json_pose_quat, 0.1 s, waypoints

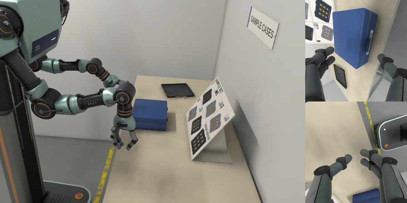R 516 -199 154, 0 0 -100, -97 25 0, 17, tips 0 -18 146, 12 17 147, -12 17 147. L 416 245 144, 70 7 -71, -70 -11 -71, 93, tips 0 56 145, 12 -55 147, -12 -55 146. Base. Camera 725 -1075 845, -10 87 -47, 99 15 5
{"right": {"position": [0.516, -0.199, 0.154], "rotation": [0.003, 0.610, -0.792, -0.001], "gripper": 0.017, "thumb": [0.000, -0.018, 0.146], "index": [0.012, 0.017, 0.147], "middle": [-0.012, 0.017, 0.147]}, "left": {"position": [0.416, 0.245, 0.144], "rotation": [0.279, -0.698, 0.606, -0.260], "gripper": 0.093, "thumb": [0.000, 0.056, 0.145], "index": [0.012, -0.055, 0.147], "middle": [-0.012, -0.055, 0.146]}, "base": [0.000, 0.000, 0.000]}

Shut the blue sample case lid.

{"right": {"position": [0.517, -0.198, 0.154], "rotation": [0.003, 0.610, -0.793, 0.002], "gripper": 0.018, "index": [0.012, 0.016, 0.147]}, "left": {"position": [0.417, 0.245, 0.186], "rotation": [0.278, -0.700, 0.606, -0.257], "thumb": [0.000, 0.055, 0.145], "index": [0.012, -0.054, 0.147], "middle": [-0.012, -0.055, 0.147]}}
